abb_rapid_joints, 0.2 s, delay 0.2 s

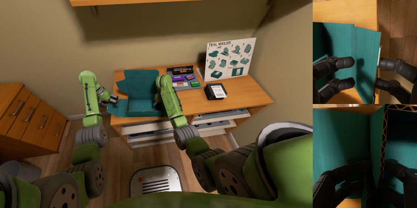R joints -10 11 32 65 134 131 52, 562 -108 772, 6 4 -100, 0 100 4, 0, tips 18 6 134, 18 18 140, -18 6 133, -18 -8 134. L joints 9 19 37 53 67 -143 -44, 585 231 816, -1 -17 -98, 9 98 -18, 31, tips 18 24 131, 18 -23 130, -18 -23 130, -18 23 131. Torso joints 640. Base. Camera 101 -10 1476, 56 -8 -82, -15 -99 0
T_ROB_R: MoveAbsJ [-9.5,10.8,32.4,64.6,134.0,131.4,52.3], vmax, fine, tool0;
T_ROB_R: g_MoveTo 0.0;
T_ROB_R: Set_thumb [18.0,5.9,133.8];
T_ROB_R: Set_index [18.4,18.4,140.4];
T_ROB_R: Set_middle [-18.4,6.3,132.9];
T_ROB_R: Set_ring [-18.4,-8.1,134.3];
T_ROB_L: MoveAbsJ [8.6,19.0,36.6,52.8,66.7,-143.0,-43.9], vmax, fine, tool0;
T_ROB_L: g_MoveTo 30.7;
T_ROB_L: Set_thumb [17.8,23.8,131.1];
T_ROB_L: Set_index [18.4,-22.9,130.3];
T_ROB_L: Set_middle [-18.4,-23.0,130.5];
T_ROB_L: Set_ring [-18.4,23.2,130.6];
Set_torso [640.3];
Set_base [0.0,0.0,0.0];

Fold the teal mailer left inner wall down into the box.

T_ROB_R: MoveAbsJ [-9.8,11.3,30.7,63.8,134.8,129.5,53.6], vmax, fine, tool0;
T_ROB_R: Set_thumb [17.9,21.8,120.1];
T_ROB_R: Set_index [18.4,-0.5,135.3];
T_ROB_R: Set_middle [-18.4,-2.6,129.5];
T_ROB_R: Set_ring [-18.4,2.0,130.3];
T_ROB_L: MoveAbsJ [11.9,22.5,30.8,52.1,63.0,-138.5,-51.1], vmax, fine, tool0;
T_ROB_L: g_MoveTo 29.9;
T_ROB_L: Set_thumb [18.8,22.8,130.1];
T_ROB_L: Set_index [18.4,-23.2,130.4];
T_ROB_L: Set_middle [-18.4,-23.6,131.1];
T_ROB_L: Set_ring [-18.4,22.8,130.6];
Set_torso [639.5];
Set_base [0.0,-0.1,0.0];
